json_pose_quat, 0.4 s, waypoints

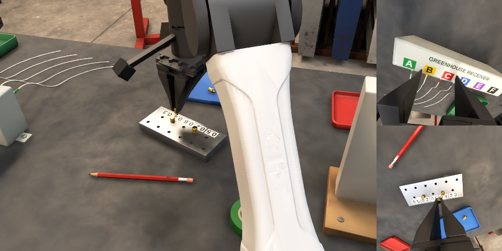R 427 -107 59, 3 0 -100, 46 89 1, 8. L 399 292 116, 3 2 -100, -2 100 2, 75. Camera -88 -251 443, 76 18 -63, 19 -98 -6
{"right": {"position": [0.427, -0.107, 0.059], "rotation": [0.013, 0.236, 0.972, 0.004], "gripper": 0.008}, "left": {"position": [0.399, 0.292, 0.116], "rotation": [0.015, -0.009, 1.000, 0.011], "gripper": 0.075}}

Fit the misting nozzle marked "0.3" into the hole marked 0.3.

{"right": {"position": [0.444, -0.073, 0.053], "rotation": [0.017, 0.239, 0.971, 0.012], "gripper": 0.000}}
